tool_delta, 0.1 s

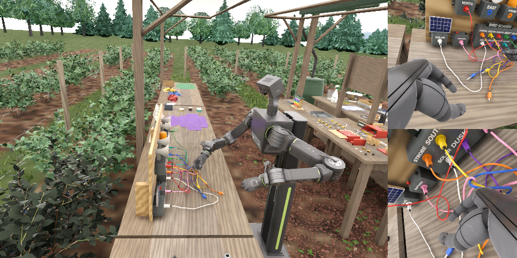R 70 809 1445, -2 13 -99, -73 67 11, 12, tips 13 22 104, 12 57 105, 5 36 62, -9 33 55, -18 33 50. L 317 718 1130, 1 66 75, 97 -18 15, 11, tips 13 -22 104, 13 -56 105, 5 -36 62, -8 -33 55, -18 -33 50. Base. Camera 1739, 2 35 94, 100 -5 0

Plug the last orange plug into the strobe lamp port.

R474472517516479468499t500500500i500499499m500500500r500500500l500500500 L500500500500500500501t500500500i500500500m499500500l500500500 B500500500
